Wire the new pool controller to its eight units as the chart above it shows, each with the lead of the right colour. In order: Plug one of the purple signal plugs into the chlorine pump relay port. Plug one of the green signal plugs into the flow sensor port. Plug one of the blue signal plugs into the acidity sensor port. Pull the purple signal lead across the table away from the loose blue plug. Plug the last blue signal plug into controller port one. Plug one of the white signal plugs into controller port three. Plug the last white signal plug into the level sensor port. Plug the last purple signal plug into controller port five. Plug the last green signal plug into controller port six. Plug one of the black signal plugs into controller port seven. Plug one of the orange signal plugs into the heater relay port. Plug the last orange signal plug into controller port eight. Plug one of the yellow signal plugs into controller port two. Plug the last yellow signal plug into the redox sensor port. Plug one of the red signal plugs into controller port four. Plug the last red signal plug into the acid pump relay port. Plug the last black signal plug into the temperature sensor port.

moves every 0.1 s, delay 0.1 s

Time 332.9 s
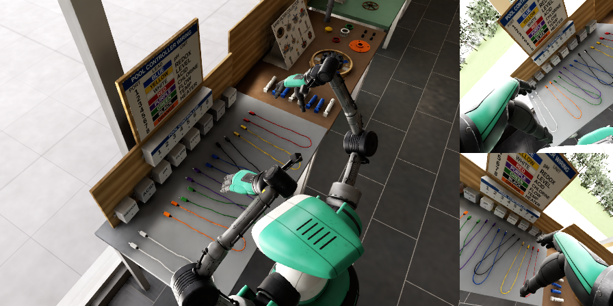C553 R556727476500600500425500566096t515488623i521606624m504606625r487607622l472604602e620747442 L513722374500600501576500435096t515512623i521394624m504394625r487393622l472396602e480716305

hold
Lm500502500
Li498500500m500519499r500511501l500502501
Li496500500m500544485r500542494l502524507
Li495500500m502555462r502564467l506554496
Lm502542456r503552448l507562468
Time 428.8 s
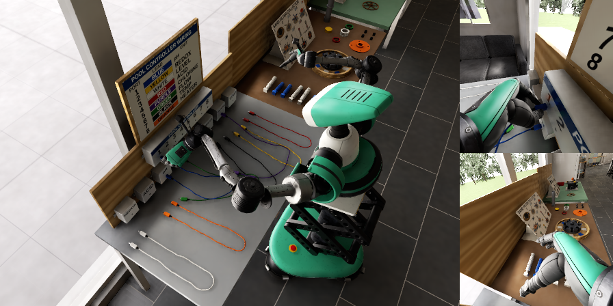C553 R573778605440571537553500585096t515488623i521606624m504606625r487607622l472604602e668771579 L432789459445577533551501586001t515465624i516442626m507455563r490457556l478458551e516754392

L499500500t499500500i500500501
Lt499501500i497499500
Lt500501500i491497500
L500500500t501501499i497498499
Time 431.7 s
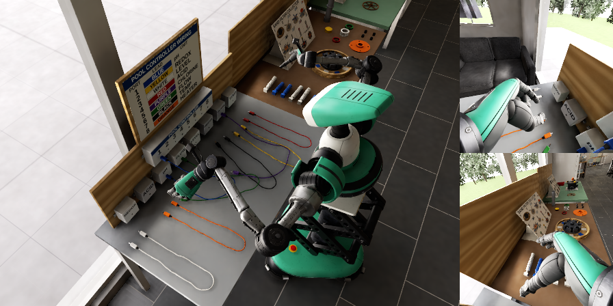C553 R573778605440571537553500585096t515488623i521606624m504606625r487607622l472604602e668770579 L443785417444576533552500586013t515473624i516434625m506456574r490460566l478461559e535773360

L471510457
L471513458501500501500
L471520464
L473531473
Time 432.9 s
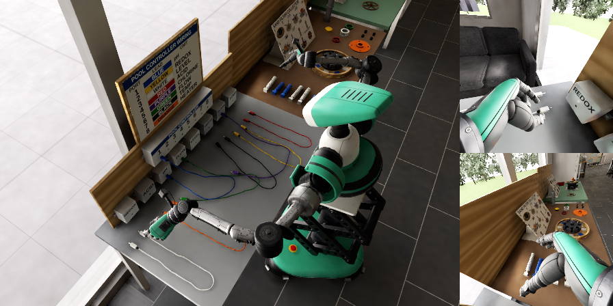C553 R573778605440571537553500585096t515488623i521606624m504606625r487607622l472604602e668770579 L418823395443575533551500586013t515473624i516434625m506456574r490460566l479461559e533776362

L501509501
L500503500
hold
hold
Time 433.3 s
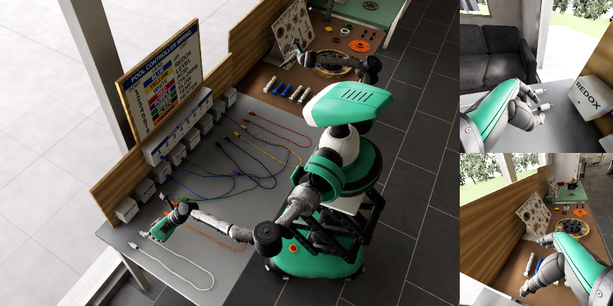C553 R573777605440571537553500585096t515488623i521606624m504606625r487607622l472604602e668770579 L417827396443575533551500586013t515473624i516434625m506456574r490460566l479461559e533776363

hold
L495505499
L489512498
L484518497
L483519497499500501500
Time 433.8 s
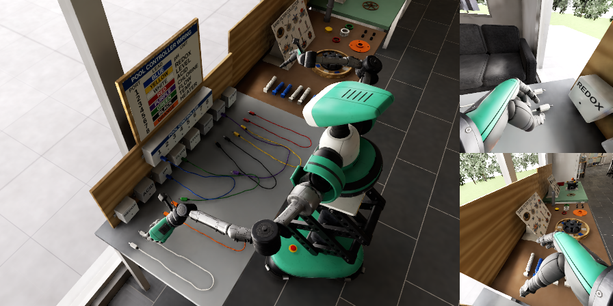C553 R573777605440571537553500585096t515488623i521606624m504606625r487607622l472604602e668770579 L415829395443575534551500586013t515473624i516434625m506456574r490460566l479461559e531776364

L488517498e490505511
L494515499
L498512499500499500500
L499508501
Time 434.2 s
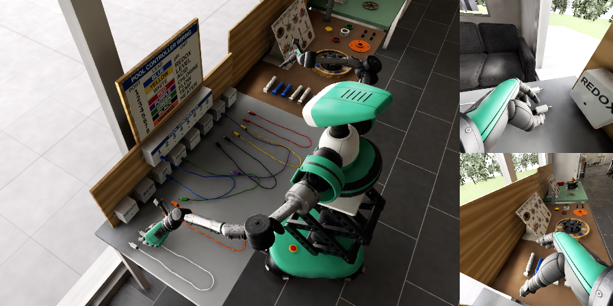C553 R573778605440571537553500585096t515488623i521606624m504606625r487607622l472604602e668771579 L410838395443575533551501586013t515473624i516434625m506456574r490460566l479461559e526777369

hold
L500504500i500501500
Lt500497500i500506499m500500499r500500499
Lt500492498i500510497m500500497r500500497l501500497
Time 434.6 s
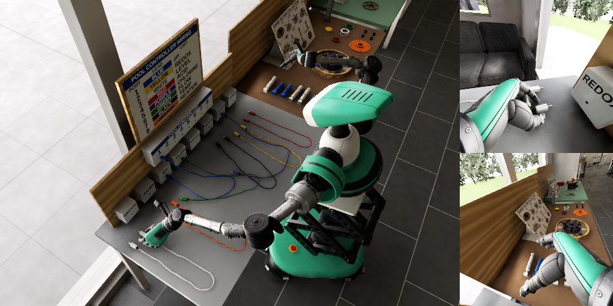C553 R574777605440571537553500585096t515488623i521606624m504606625r487607622l472604602e668771579 L410839395442575533551501586013t516473624i516434625m506456574r490460566l479461559e525777370

Lt500490498i501511497
L500503500498500497500t499494499i500505499m500500497r500500497
L499502500496500494500t498501501i499498501m500500497r500500497l501500497
L499502500496500494500t498505501i499494501m500500497l500499498
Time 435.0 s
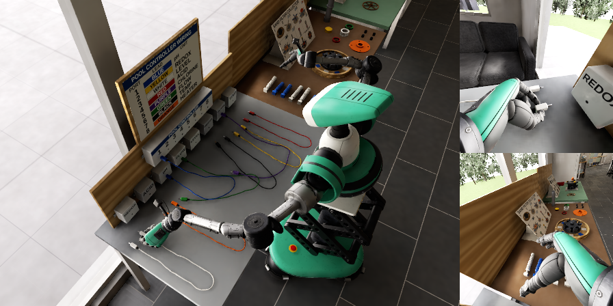C553 R574778605440571537553500585096t515488623i521606624m504606625r487607622l472604602e668771579 L410839395444576532551501586004t517467623i516441624m506456571r490460563l479461557e525777370

L500502500497500495500i499494501m500500499r500499499l500499500
Lm500500502r500499502l500500502
hold
hold
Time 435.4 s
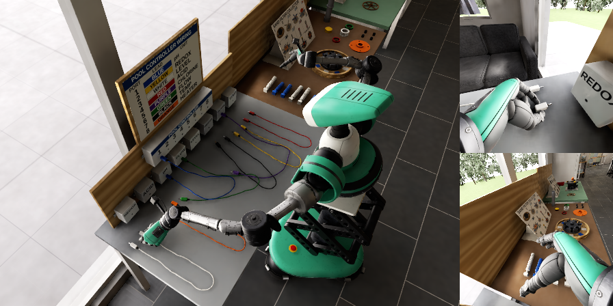C553 R574778605440571537553500585096t515488623i521606624m504606625r487607622l472604602e668771579 L410839395448580529551501586007t517469623i516439624m506456570r490459562l479460556e523776372

L499501498t498498500i500502500m500500502r500500501l500500501
L498498497t499492499i501507499m500500499r500500499l500499500
Lt500486496i502513496m500500497r500500497l500499498
hold
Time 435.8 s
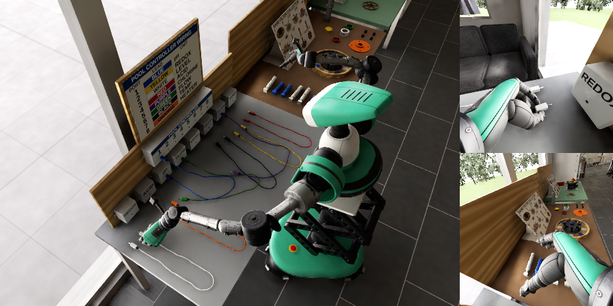C553 R573778605440571537553500585096t515488623i521606624m504606625r487607622l472604602e668771579 L409839395449581529551501586003t516467623i516441624m507456571r490459563l479460557e523776372

Lt500493498i501507498m500500497r499500497l500500498
Lt500498500i500503500m500500497r499500497l500499498
L500499500m500500497l500499498
Lt500496499i500504499m500500497r500499498l500499498
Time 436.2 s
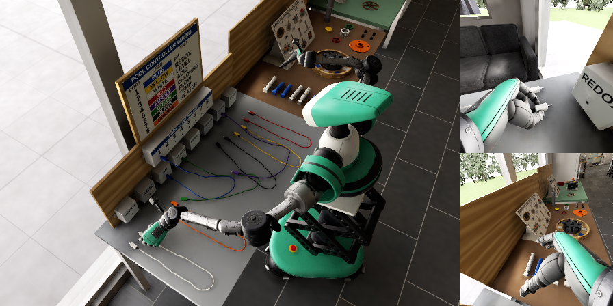C553 R573777605440571537553500585096t515488623i521606624m504606625r487607622l472604602e668771579 L409838394449581529551501586003t516467624i516441624m507456567r490459559l478459554e523776372

Li501505499m500499498
Lt501494499r500499499
L501498500r500499499
L502491499
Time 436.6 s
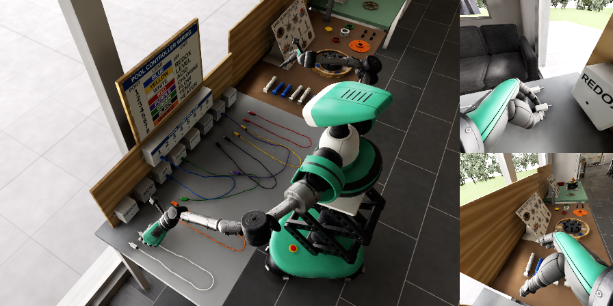C553 R573777605440571537553500585096t515488623i521606624m504606625r487607622l472604602e668771579 L409838394449581529551501586004t516467624i516441625m507455564r490458558l478459553e523776372

L503480498i500506498
L506466498
L508455497
L509449496500501500500t500493498i501507498
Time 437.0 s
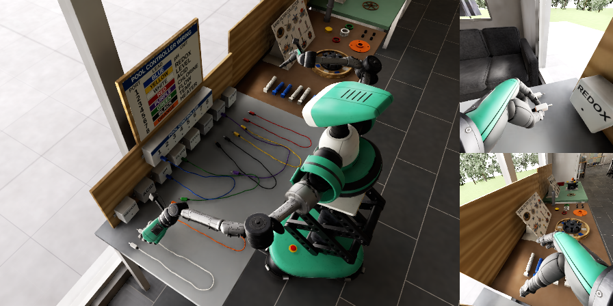C553 R573778605440571537553500585096t515488623i521606624m504606625r487607622l472604602e668771579 L411828393449581529550501586003t516467624i516441625m507455564r490458557l478459552e526775369

L508448496t500491498i501509498m500500499l501500499
L508447495t501490497i502510497r500499499
L508447495t501489497i502512496l500500499
L508447495t501487496i502513495
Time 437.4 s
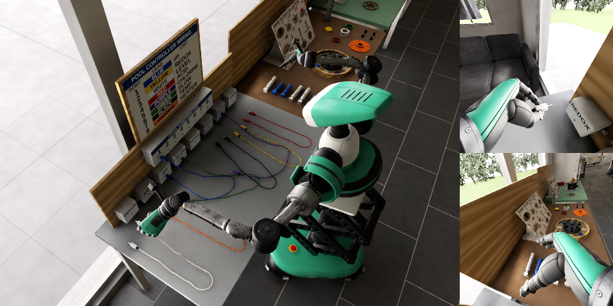C553 R573777605440571537553500585096t515488623i521606624m504606625r487607622l472604602e668771579 L414808391449581529551501586003t516466624i516442625m507455564r490457557l479459552e531774364

L509447496t501486495i502514494m500500499
L509447496
L509448496t502485495
L509448498e498488505
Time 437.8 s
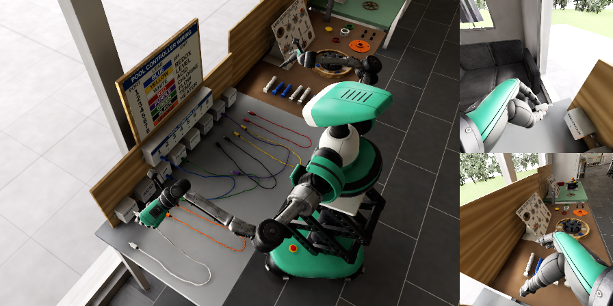C553 R573778605440571537553500585096t515488623i521606624m504606625r487607622l472604602e668771579 L419783389449581529551501586002t516466624i516442625m507455563r490457556l478459551e532772363

L512449501e498486505
L519456513t501488496i502512496r500500499e500488503
L525468526t501490497i502510497
L528483536t501488496i502512496
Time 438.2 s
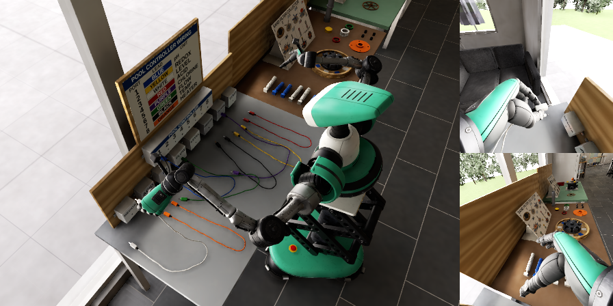C553 R573778605440571537553500585096t515488623i521606624m504606625r487607622l472604602e668770579 L426763392448580529551501586002t516466624i516442625m507455563r490457556l478459551e531767365

L529496542t501487496i502514495
L529504544t502486495
L528507545
L528507545
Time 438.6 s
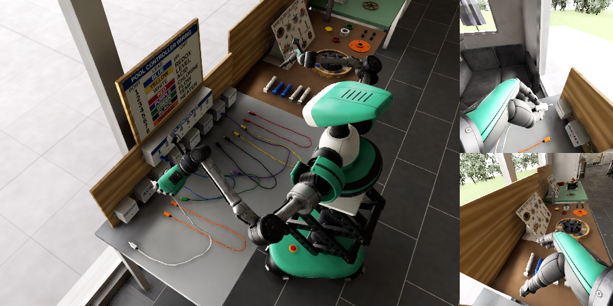C553 R573778605440571537553500585096t515488623i521606624m504606625r487607622l472604602e668770579 L438761410448580529550501586002t516466624i516442625m507455563r490457556l478459551e530766366

L529507546
L529508546500500500500e493488511
L529508545
L528509545
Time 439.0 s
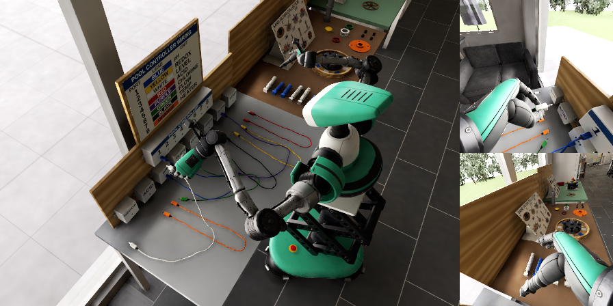C553 R573777605440571537553500585096t515488623i521606624m504606625r487607622l472604602e668770579 L449764429447580529550501587002t516466624i516442625m507455563r490457556l478459551e528763369

L525514545
L521520544
L518525542499500500500t501489497i502512496
L514531539t501490497i502511496
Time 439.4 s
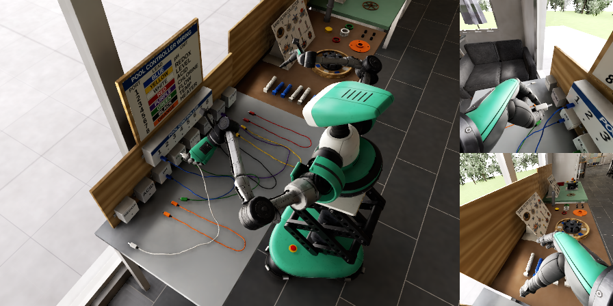C553 R573778605440571537553500585096t515488623i521606624m504606625r487607622l472604602e668770579 L459771448448580530550501586002t516466624i516442625m507455563r490457556l478459551e523758377

L510535537t501495499i501506498e487496525
L503535536m500500501r500500501e488495526
L497531534i501507498e488497529
L487520529t501491497i501508497e489500528
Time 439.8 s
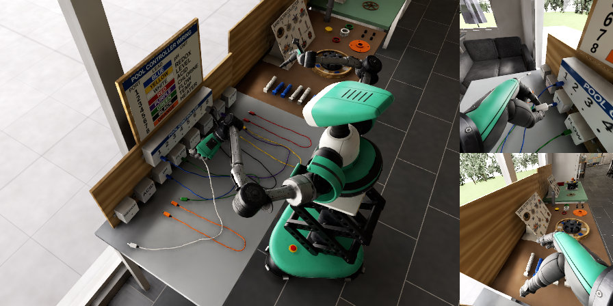C553 R573777605440571537553500585096t515488623i521606624m504606625r487607622l472604602e668770579 L462785465448580529550502586003t516467624i516442625m507455563r490457556l478459551e517756388

L479510523t501489497i502510497
L478502516t501491497i501508497m500500499r500500499
L483501510t501490497i502510496
L490499505t501489497i502512496
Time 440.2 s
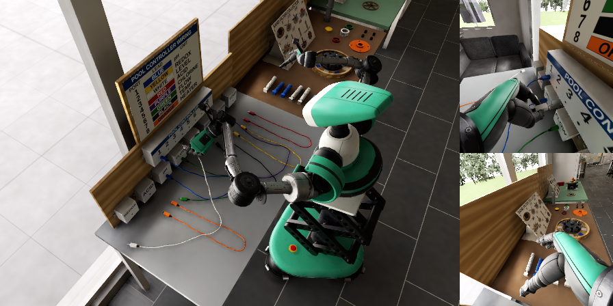C553 R573778605440571537553500585096t515488623i521606624m504606625r487607622l472604602e668770579 L454790474448580529550501586003t516466624i516442625m507455563r490457556l478459551e513756399

L495499503t501490497i502510497
L497499502t500494498i500506498
L498499501m500500501
Lr500500501
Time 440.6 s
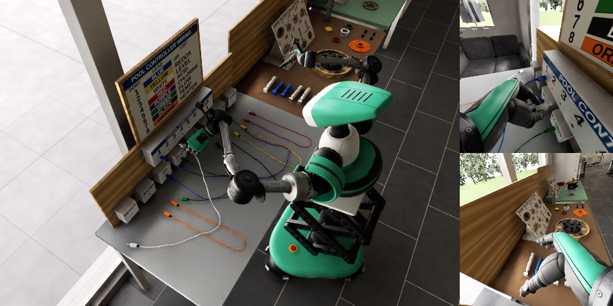C553 R573778605440571537553500585096t515488623i521606624m504606625r487607622l472604602e668770579 L452790475448580529551501586003t516467624i516442625m507455562r490457556l478459551e512756401

Lt501494499m500500502l501500501
hold
hold
L498499502500500499500
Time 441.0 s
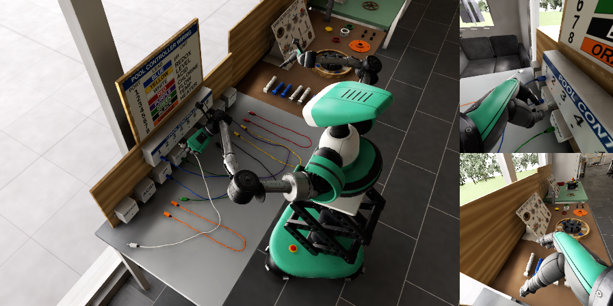C553 R573778605440571537553500585096t515488623i521606624m504606625r487607622l472604602e668770579 L452790475448580529551501586003t516467624i516442625m507456564r490457557l478459552e512756401

L496498504499500497500
L495498505498500496500
L495498505498500496500
L496498504499500497500
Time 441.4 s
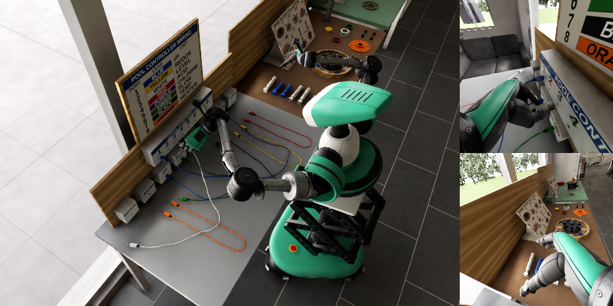C553 R573778605440571537553500585096t515488623i521606624m504606625r487607622l472604602e668770579 L450789477451583528551501586003t516467624i516442625m507455564r490457557l479459552e512755404

L497499502500499497500
L497499502
L497499502500500500500
L496499502
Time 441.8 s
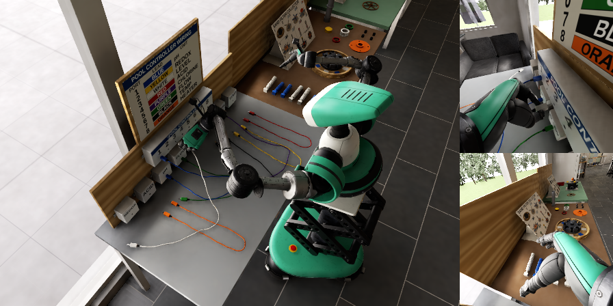C553 R573778605440571537553500585096t515488623i521606624m504606625r487607622l472604602e668770579 L449789478454585527550499587003t516467624i516442625m507455564r490457557l479459552e512755406

L496500503
L496500503500499500500
L497499503
L498499503
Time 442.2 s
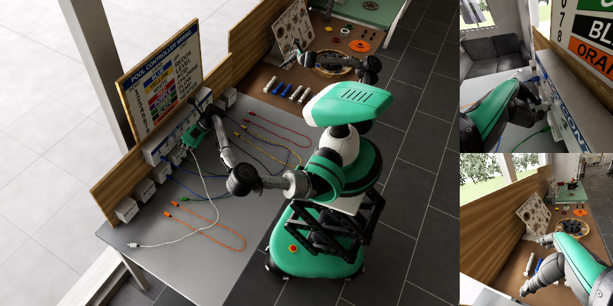C553 R573777605440571537553500585096t515488623i521606624m504606625r487607622l472604602e668770579 L447789479454585527549499587003t516467624i516442625m507455564r490457557l479459552e511755408

Lt501493498
Lt502493498
L499500500t502491497i501508497m500500499
Lt502490497i501510497r499500499l500500499
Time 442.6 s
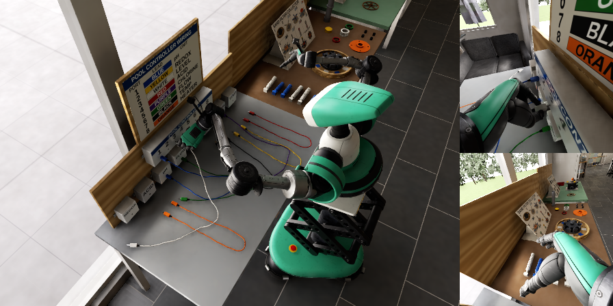C553 R573777605440571537553500585096t515488623i521606624m504606625r487607622l472604602e668770579 L447789479454585527549499587003t516466624i516442625m507455564r490457557l479459552e511755409

Lt503486495i503515494
L497500502499499501500t504475490i505525489m500500501r499500500l501500500
L494500503t505465482i507534480
L494501505500498500500m499500500l500499500
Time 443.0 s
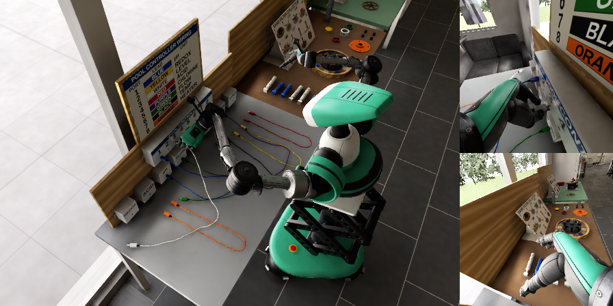C553 R574777605440571537553500585096t515488623i521606624m504606625r487607622l472604602e668770579 L447789479453584526549501587001t515465624i516443625m507456564r489457557l478459551e511755410

L494502506500497500500t507465482i508534480r500500499
L495501507t507466483m500499499l500500499
L495502507500498501500i508535480
L495503507
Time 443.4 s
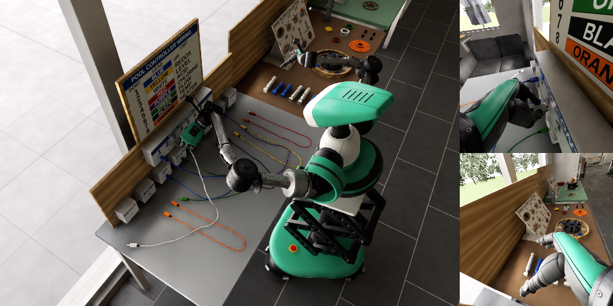C553 R574777605440570537553500585096t515488623i521606624m504606625r487607622l472604602e668770579 L446789480452585524545501589000t513464623i516442625m506455563r489457556l478458551e511755413

L494503506
L494502505500500500500
Lt510467483m500500499
hold
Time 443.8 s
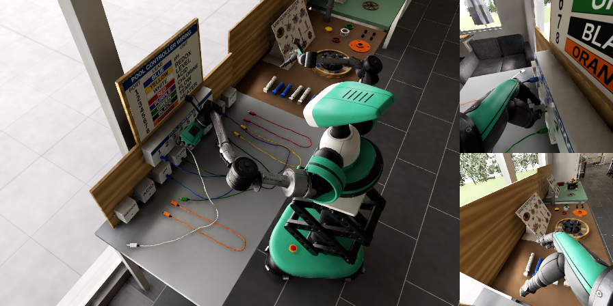C553 R574777605440570537553500585096t515488623i521606624m504606625r487607622l472604602e668770579 L445789481452585522544501590000t512464623i516442625m507455563r489457556l478458551e511755414

hold
L498501501501504500500
L500500499501506500500
L500500499
L499500501
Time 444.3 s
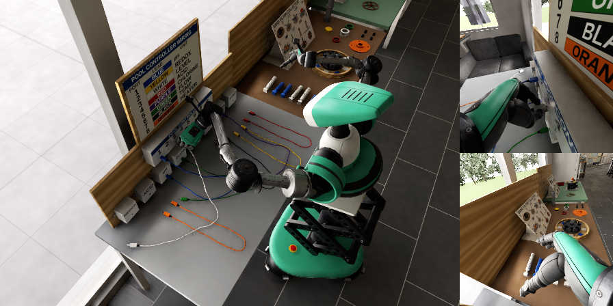C553 R574777605440571537553500585096t515488623i521606624m504606625r487607622l472604602e668770579 L446789480453585525547501588001t514464623i516442625m507455562r489457556l478458551e511755412

L497500503500500500500
L495500505500498500500t509466483
L495500507
L494501508500498501500
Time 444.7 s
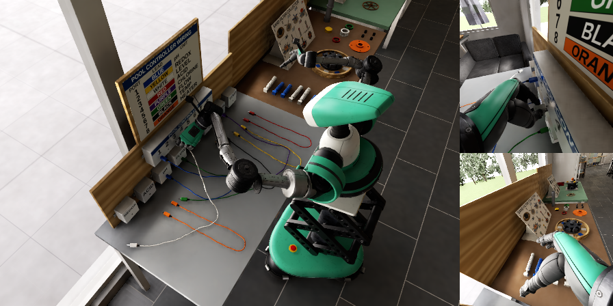C553 R574777605440571537553500585096t515488623i521606624m504606625r487607622l472604602e668770579 L445789480453585524547501588001t514464623i516442625m507455562r489457556l478458551e511755412

L493501508500498501500
L492501507500498501500t507466483
hold
L493503505
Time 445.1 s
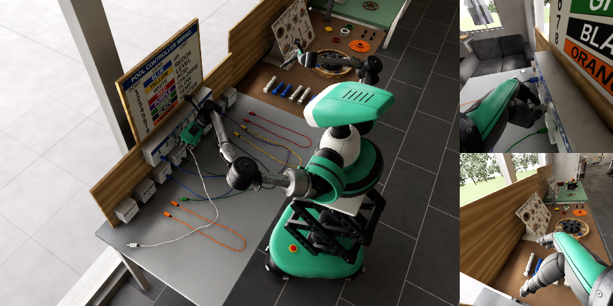C553 R574777605440570537553500585096t515488623i521606624m504606625r487607622l472604602e668770579 L445789481452585522543501590000t511463623i516442625m507455562r489457556l478458551e511755415

L495503505
L496503507
L496503507
L495503506
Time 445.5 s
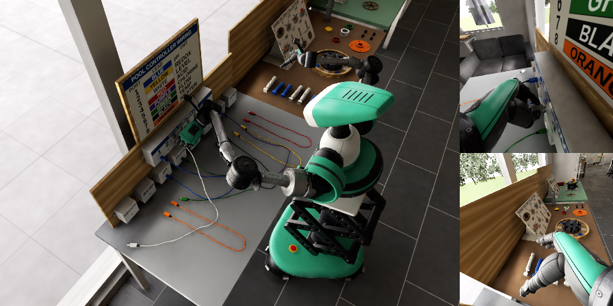C553 R574777605440570537553500585096t515488623i521606624m504606625r487607622l472604602e668770579 L445789481451584522543502590000t508462622i516441625m507455562r489457556l478458551e511755416

hold
hold
hold
L496502502501505499500
L497502499502509499500
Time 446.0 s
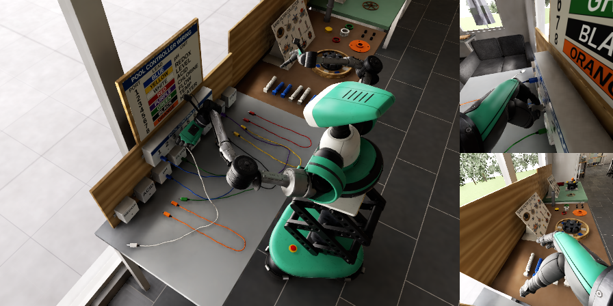C553 R574777605440570537553500585096t515488623i521606624m504606625r487607622l472604602e668770579 L445789481451585522543501590000t508462622i516441625m507455562r489457556l478458551e511755416

L498502498
L499502499501503500500
Lt509466482i507535480
hold
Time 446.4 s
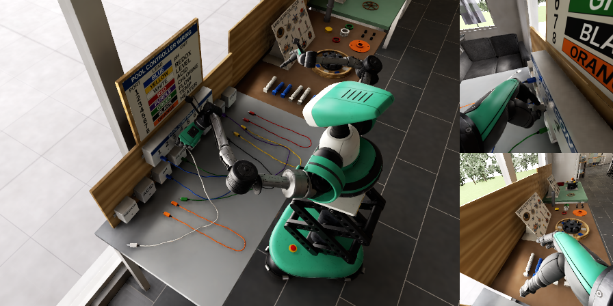C553 R574777605440571537553500585096t515488623i521606624m504606625r487607622l472604602e668770579 L445789480453584527550500587000t510463623i516442625m507455562r489457556l478458551e511755411

hold
Lt504482493i503519492
Lt501500500i499500500
Lt500501500i499499500
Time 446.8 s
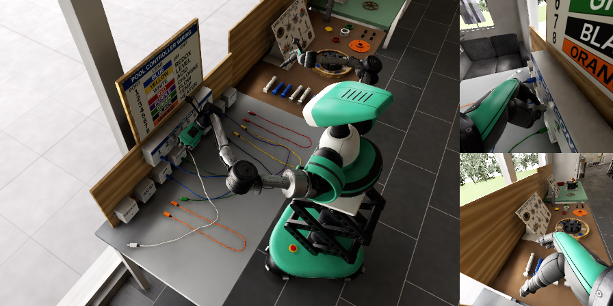C553 R574777605440571537553500585096t515488623i521606624m504606625r487607622l472604602e668770579 L445789480453584527550500587001t509464623i516442625m507455562r489457556l478458551e511755411

Lt501501500i500498500
Lt501501500i500498500
Lt501502500i500498500
Lt503507500i500494500m500501504r500500503l500501503
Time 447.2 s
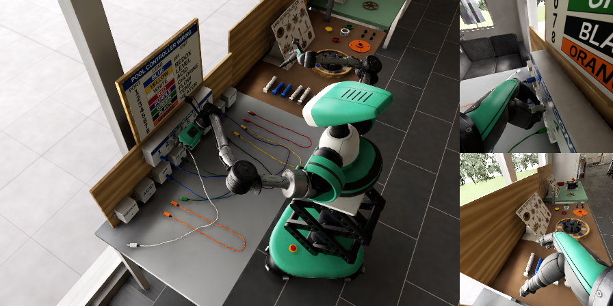C553 R573778605440571537553500585096t515488623i521606624m504606625r487607622l472604602e668770579 L444789481454584527550500587005t509467623i516439625m507455562r489457556l478458551e511755411

Lt505507501i500495500m500500505r500501504
Lt504505501i499497500m499501508r501503505l501502506
Lt502501501i499499500m499500503r500502505
Lt501499500m500500502r500500504l500500503
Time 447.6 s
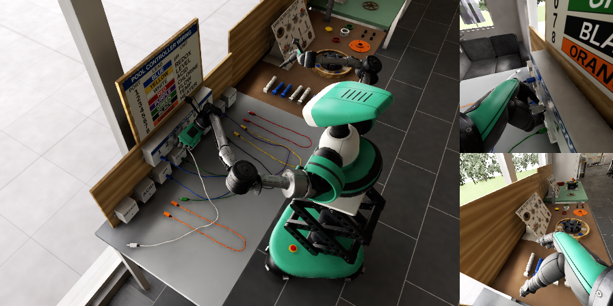C553 R573777605440571537553500585096t515488623i521606624m504606625r487607622l472604602e668770579 L444789481454584527550500587014t514473624i516434625m507455568r490459560l478460554e511755411

Lt501499500m500501504r500500504l500500502
Lr500500502
Lr500500502
Lm500500502r500500501l501500501
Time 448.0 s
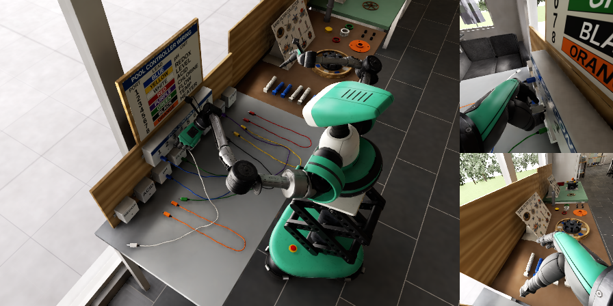C553 R573778605440571537553500585096t515488623i521606624m504606625r487607622l472604602e668770579 L444789481454584527550500587013t515473624i515433625m506457573r490460565l478461558e511755411

L501500500501500501500l501500501
L502500499502501504500
L503501498504501507500
L505502497505501509500
L506502497506502509500
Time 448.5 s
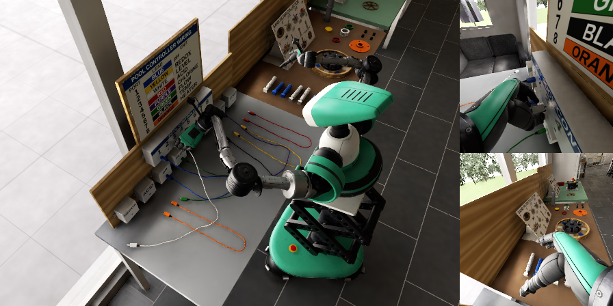C553 R573778605440571537553500585096t515488623i521606624m504606625r487607622l472604602e668770579 L445789480449581530551500586013t515473624i515433625m506457574r490460566l479461559e511756408

L505502498505502509500
L503502499504501507500
L502501499503500504500
L501501499502500502500
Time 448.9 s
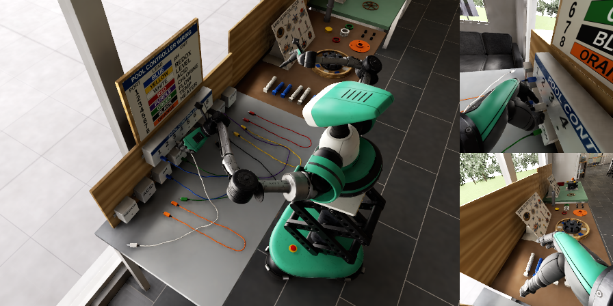C553 R573777605440571537553500585096t515488623i521606624m504606625r487607622l472604602e668770579 L446790480440571537553500585013t515473624i515433625m506457574r490460566l479461559e512758402

L501500500
hold
hold
hold
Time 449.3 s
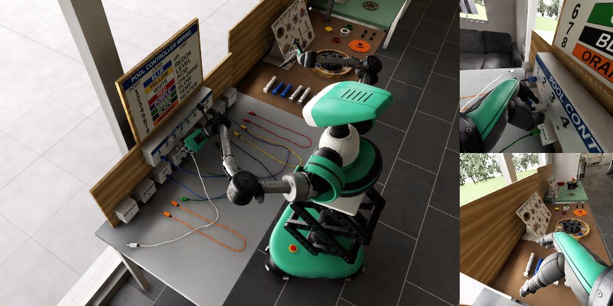C553 R573778605440571537553500585096t515488623i521606624m504606625r487607622l472604602e668770579 L447790480439570538553500585013t515473624i515433625m506457574r490460566l479461559e512758401

Lt500498500i500503500
Lt500496500i500505500
Lt500496500
Lt500496500i501505500
Lt500496500i501505500
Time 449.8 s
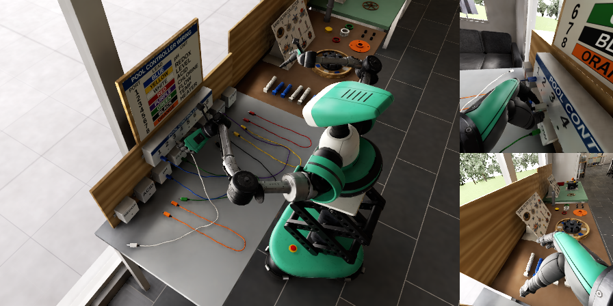C553 R573778605440571537553500585096t515488623i521606624m504606625r487607622l472604602e668770579 L447790480439570538553500585007t515469624i515438626m506457574r490460566l479461559e512758402

Lt500496500i501505500
Lt500496500i500501500
Lt500498499i500505498
Lt501492497i501511496m500500498r500500498l500500499
